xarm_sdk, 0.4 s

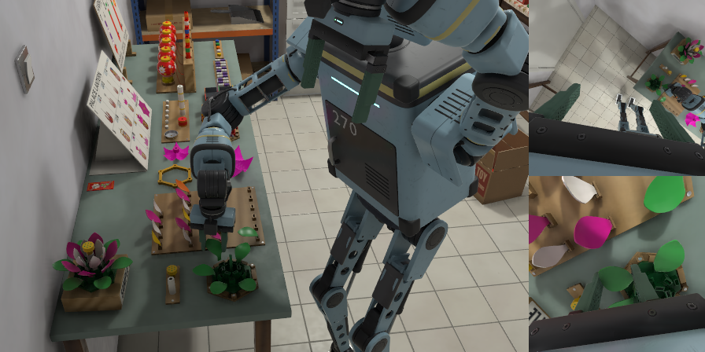R 436 -143 53, 3 -2 -100, -79 61 -3, 44. L 445 318 713, 21 0 -98, 0 -100 0, 110. Base. Camera 898 867 1084, -42 -69 -59, -85 52 0
right.set_servo_cartesian([436.4, -142.7, 53.2, -178.1, 0.3, -127.5])
right.set_gripper_position(339)
left.set_servo_cartesian([445.2, 318.1, 712.8, 180.0, -12.2, -0.1])
left.set_gripper_position(850)
base.move(0.0, 0.0, 0.0)

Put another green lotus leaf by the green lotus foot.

right.set_servo_cartesian([436.1, -131.1, 48.2, -177.9, -0.2, -127.5])
right.set_gripper_position(265)
left.set_servo_cartesian([445.6, 318.1, 712.4, 180.0, -12.2, -0.1])
